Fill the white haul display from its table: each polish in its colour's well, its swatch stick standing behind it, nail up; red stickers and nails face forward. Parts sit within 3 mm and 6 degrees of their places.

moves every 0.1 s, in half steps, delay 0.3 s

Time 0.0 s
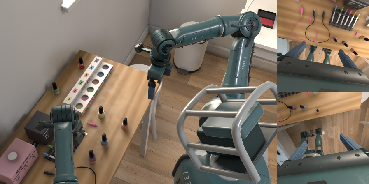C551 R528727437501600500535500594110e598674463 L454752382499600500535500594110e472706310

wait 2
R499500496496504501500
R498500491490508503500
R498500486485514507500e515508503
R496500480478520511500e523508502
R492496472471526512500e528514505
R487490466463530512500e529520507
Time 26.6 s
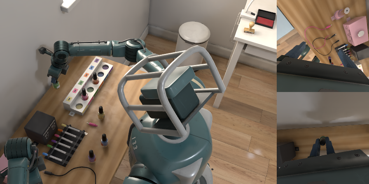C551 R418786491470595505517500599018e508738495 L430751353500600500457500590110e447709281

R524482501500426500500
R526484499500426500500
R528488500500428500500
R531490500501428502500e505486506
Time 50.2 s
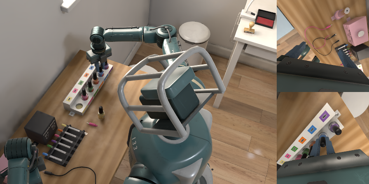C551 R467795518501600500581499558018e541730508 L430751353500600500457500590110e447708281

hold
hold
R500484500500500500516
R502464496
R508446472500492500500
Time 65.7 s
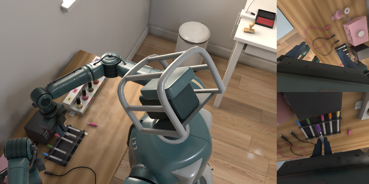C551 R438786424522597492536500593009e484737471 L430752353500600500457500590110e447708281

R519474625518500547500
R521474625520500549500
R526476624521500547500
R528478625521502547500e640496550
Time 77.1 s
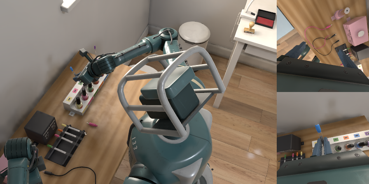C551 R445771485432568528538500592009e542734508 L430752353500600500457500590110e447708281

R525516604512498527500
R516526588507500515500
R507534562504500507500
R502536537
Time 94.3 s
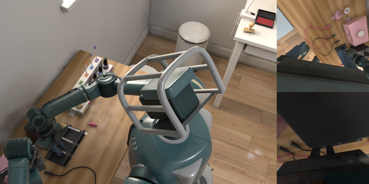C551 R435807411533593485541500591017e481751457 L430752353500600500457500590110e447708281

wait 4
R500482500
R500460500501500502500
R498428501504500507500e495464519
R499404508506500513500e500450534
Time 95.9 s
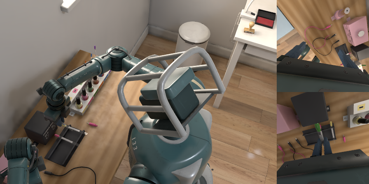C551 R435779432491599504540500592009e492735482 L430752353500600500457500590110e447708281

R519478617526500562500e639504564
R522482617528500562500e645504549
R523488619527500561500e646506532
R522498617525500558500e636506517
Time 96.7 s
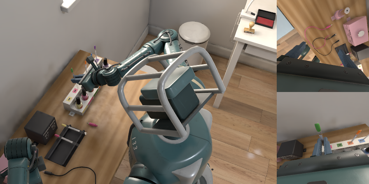C551 R443771483418546535540501592009e547736508 L430752353500600500457500590110e447708281

R498530517
R499522506
R500512500
hold
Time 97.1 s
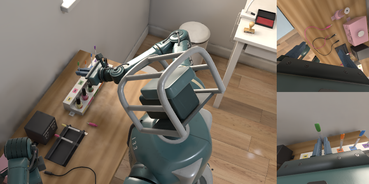C551 R444778497414535536539500592009e556736508 L430751353500600500457500590110e447708281

hold
hold
hold
R498502501
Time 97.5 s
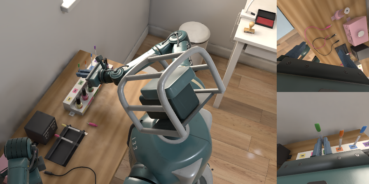C551 R444781498414535537539500592009e555737508 L430752353500600500457500590110e447708281

R500506503
R501510502
R500512500
R500512500498498501500
R500510500
R501510502
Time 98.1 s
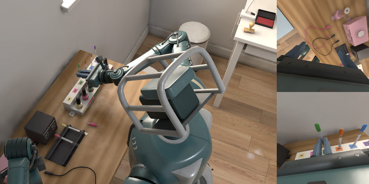C551 R444782498414535537539500592009e555737508 L430752353500600500457500590110e447708281

R500510500
R500512500
R500510500
R500510500
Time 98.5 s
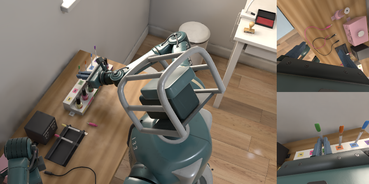C551 R444784498413535536538501592009e555738508 L430752353500600500457500590110e447708281

R500510500
R500512500
R500512500
R500508500
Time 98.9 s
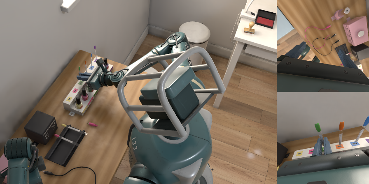C551 R444787498413535536538500592009e555739508 L430752353500600500457500590110e447708281

hold
hold
R500500500500500500512
hold
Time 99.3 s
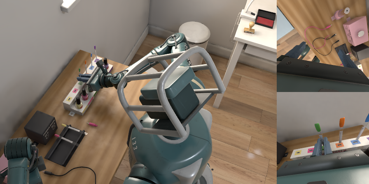C551 R444789498413535536538500592009e554740508 L430752353500600500457500590110e447708281

hold
hold
hold
hold
R513490494500500500506
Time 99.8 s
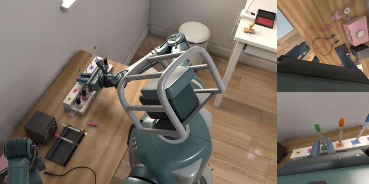C551 R444789498413535536538500592021e554740508 L430752353500600500457500590110e447708281

R530480483
R547466456498500491500
R548460429493502482500
R528468414487502469500
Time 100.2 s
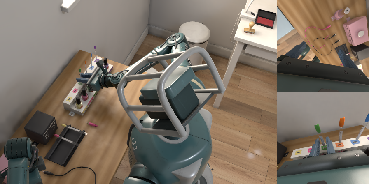C551 R445788497413535536538501592025e555739508 L430752353500600500457500590110e447708281

R506482407481502456500e431498505
R489490400475502445500e389500501
R481496393474502438500e354500487
R477498389473500434491e341494471
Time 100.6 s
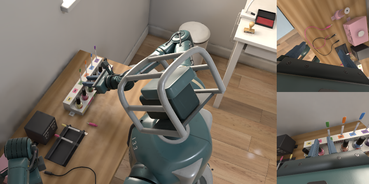C551 R454781484419547535539500592027e557736508 L430751353500600500457500590110e447708281

R473498387471500433500
R473502387469502432500
R473508387469502432500
R473518390469502435500
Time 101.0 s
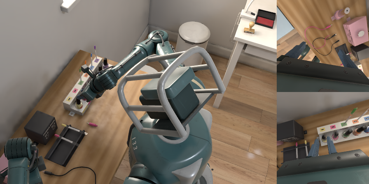C551 R450779462448582523540499591021e529736505 L430752353500600500457500590110e447708281

R474534397469502435500
R479552413473502442500
R483566436478502455500
R489568462485502473500
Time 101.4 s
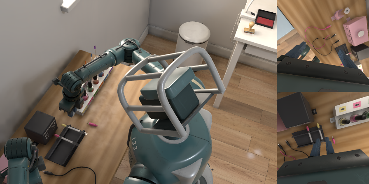C551 R444781439495600503542499591018e499736489 L430751353500600500457500590110e447708281

R494558484493502488500
R499542496497500497500
R500528500500500500500
R498516501
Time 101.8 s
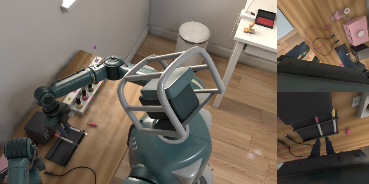C551 R440793424529595487542500591018e487744473 L430752353500600500457500590110e447708281

R498508501
hold
hold
hold
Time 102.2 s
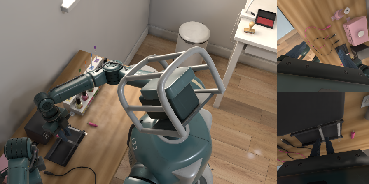C551 R440800423531594486543500590018e487747471 L430752353500600500457500590110e447708281

R500514500499500498500
R500526500e499504496
R500532500
R498528501
R500520500
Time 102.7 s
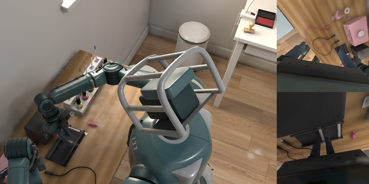C551 R440801423531594485543500590018e487748471 L430751353500600500457500590110e447708281

R500510500
hold
hold
R500500500499500498490
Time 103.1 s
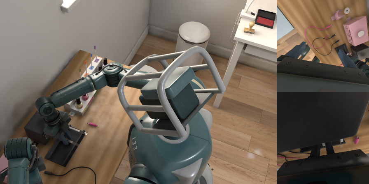C551 R440807424532594485543500590018e487749470 L430752353500600500457500590110e447708281

hold
hold
hold
R500498500501500502497
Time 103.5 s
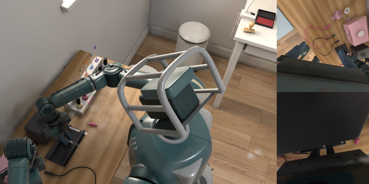C551 R440808424532594485543500590017e487750470 L430752353500600500457500590110e447708281

hold
R501500502
hold
hold
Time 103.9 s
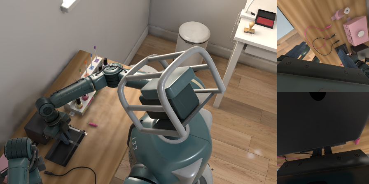C551 R440808423532594485543500591009e487750470 L430752353500600500457500590110e447708281

hold
R500482500
R500458500
R498422501505498509500
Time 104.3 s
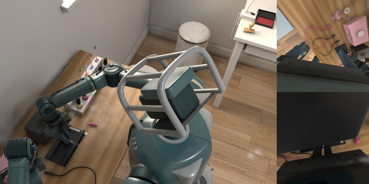C551 R440808424531594485543500590009e487750470 L430752353500600500457500590110e447708281

R496398508511498522500
R492396538518500540500
R490410569525500555500e543440573
R489434590530498561500
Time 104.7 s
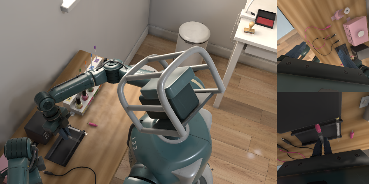C551 R440796424527596488542500591009e487746472 L430752353500600500457500590110e447708281

R490456597530498564500
R492468600528498565500
R498470601531498565500
R503474597531498565500
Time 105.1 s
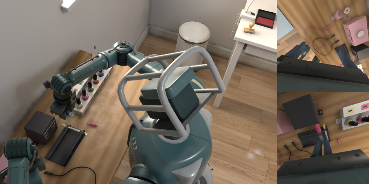C551 R438778439486599507541499591009e496734486 L430751353500600500457500590110e447708281

R504476596529498567500
R505482597529498567500
R507486596528498565500
R504500593524498553500e601510518
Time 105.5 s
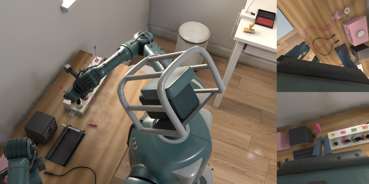C551 R438772460442577526540500592009e516734501 L430752353500600500457500590110e447708281

R501516585516498538500
R498534554509498521500
R500546518
R498538501
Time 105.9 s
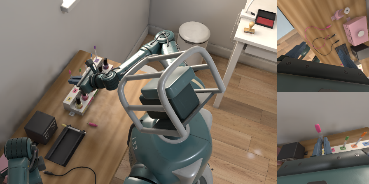C551 R439771481416540536539500592009e541737508 L430751353500600500457500590110e447708281

R500524500
R500512500
R498504501
hold
